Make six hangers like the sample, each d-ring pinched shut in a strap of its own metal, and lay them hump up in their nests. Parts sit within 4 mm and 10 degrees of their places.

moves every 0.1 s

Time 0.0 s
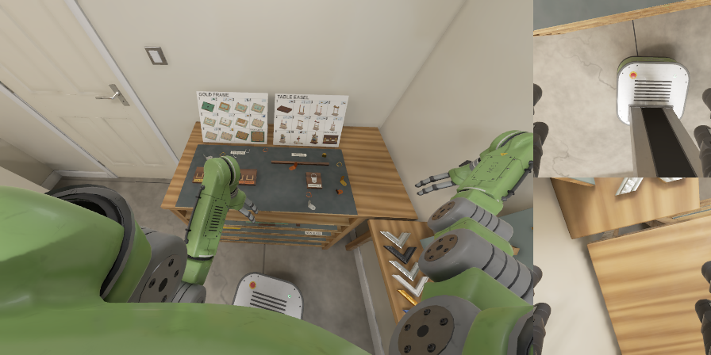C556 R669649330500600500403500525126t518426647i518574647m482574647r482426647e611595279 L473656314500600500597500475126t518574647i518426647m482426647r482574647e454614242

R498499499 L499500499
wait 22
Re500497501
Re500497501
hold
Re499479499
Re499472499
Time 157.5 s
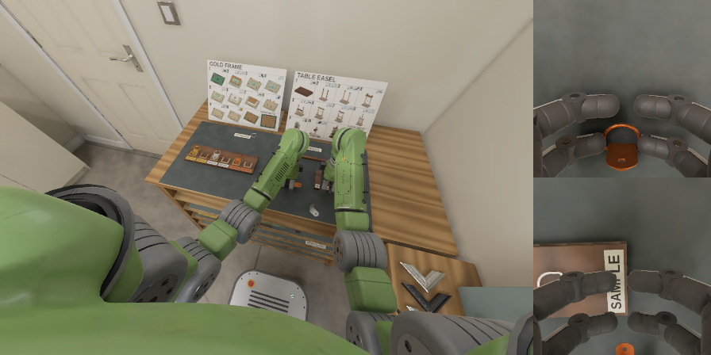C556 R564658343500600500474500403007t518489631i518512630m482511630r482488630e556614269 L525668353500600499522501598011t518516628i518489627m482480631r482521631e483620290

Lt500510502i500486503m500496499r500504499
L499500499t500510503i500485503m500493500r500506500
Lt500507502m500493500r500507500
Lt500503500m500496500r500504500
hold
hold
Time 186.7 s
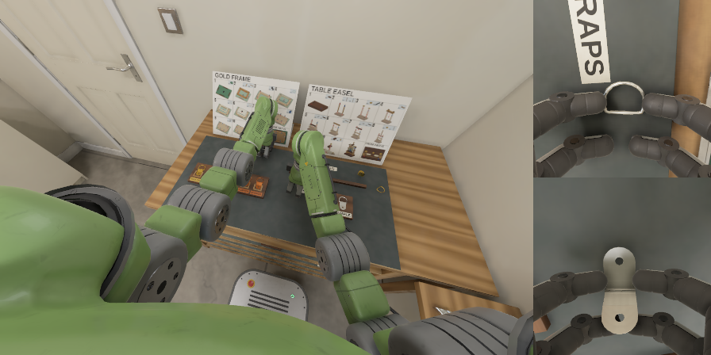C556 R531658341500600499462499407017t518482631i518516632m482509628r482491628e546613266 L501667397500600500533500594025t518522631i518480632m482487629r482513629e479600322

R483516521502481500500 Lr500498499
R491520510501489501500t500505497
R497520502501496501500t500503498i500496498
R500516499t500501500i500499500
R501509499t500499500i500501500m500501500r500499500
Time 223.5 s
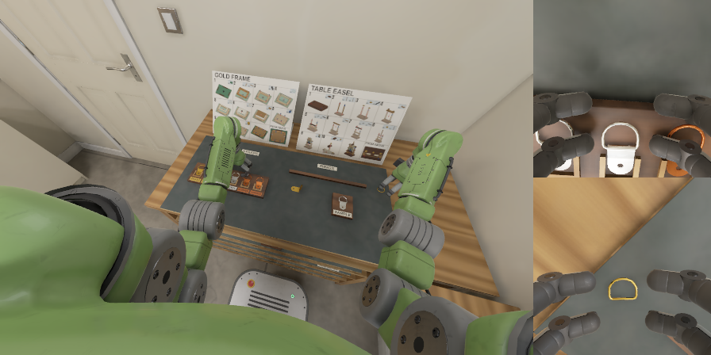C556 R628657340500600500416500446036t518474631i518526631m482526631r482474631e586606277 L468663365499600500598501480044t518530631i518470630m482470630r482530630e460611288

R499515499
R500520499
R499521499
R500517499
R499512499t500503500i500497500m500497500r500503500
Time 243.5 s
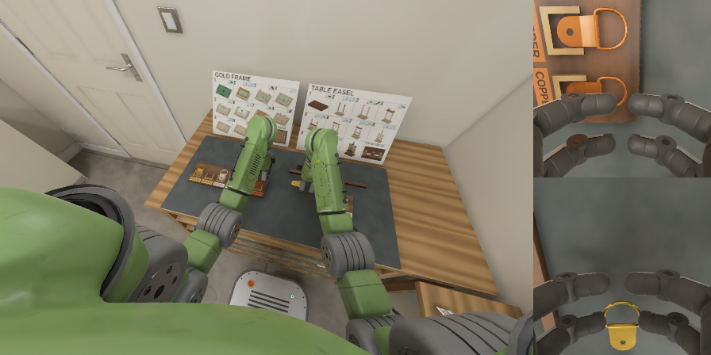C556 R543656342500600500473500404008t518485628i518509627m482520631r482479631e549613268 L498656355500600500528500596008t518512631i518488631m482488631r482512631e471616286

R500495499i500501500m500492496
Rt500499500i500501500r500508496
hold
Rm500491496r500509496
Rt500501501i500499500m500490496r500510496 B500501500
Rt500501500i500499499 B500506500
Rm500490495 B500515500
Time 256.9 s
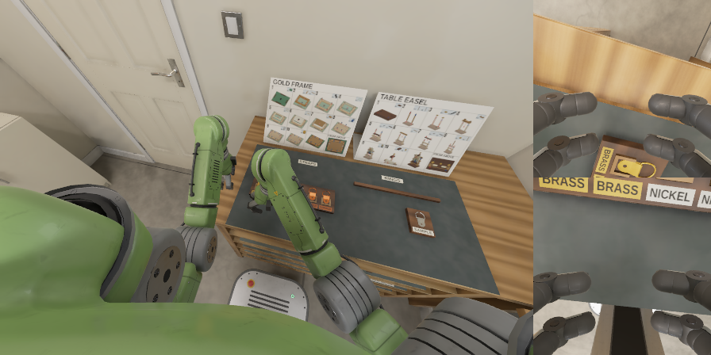C556 R504645311500600501599501490043t518470630i518530630m482530630r482470631e541607248 L464646343500600500498500600037t518526631i518474631m482474631r482525631e459610270

hold
R501500499
R501500499
hold
hold
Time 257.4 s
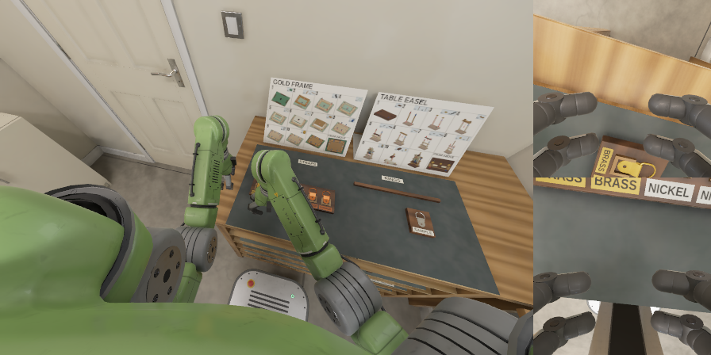C556 R505645311500600500599500490043t518470630i518530630m482530630r482470631e542606247 L464646342500600500498500600037t518526631i518474631m482474631r482525631e459610270

hold
hold
hold
hold
hold
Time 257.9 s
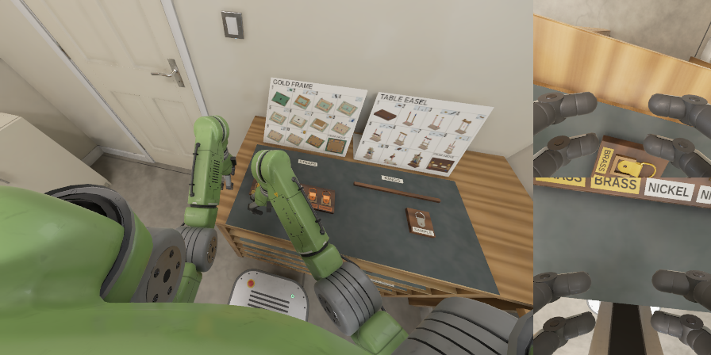C556 R505646311500600500599500490043t518470630i518530630m482530630r482470631e542606247 L464646343500600500498500600037t518526631i518474631m482474631r482525631e459610270

done
